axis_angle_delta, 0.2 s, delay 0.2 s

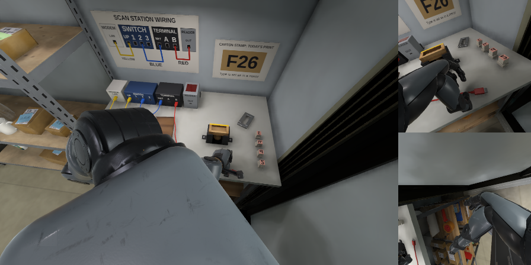R 226 -169 19, 23 94 -26, 33 -32 -89, 96, tips 17 -13 122, 29 106 123, 6 107 125, -18 107 121. L 331 194 35, 22 -26 -94, -68 -73 4, 15, tips 17 -25 108, 26 -68 109, 6 -44 75, -13 -40 67. Base. Head 56 56. Camera 90 59 655, 31 47 -83, 83 -56 0

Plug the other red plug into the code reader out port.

right position: 0.0 0.0 0.0; ring: 0.0 0.0 0.0
left position: 0.9 -1.4 -1.6; rotation: 0.81 0.58 -0.01 3.9; gripper: 1.5; thumb: 0.0 0.0 0.0; index: 0.0 -0.1 0.0; middle: 0.0 0.0 0.0; ring: 0.0 -0.1 0.0
head: -0.1 0.0
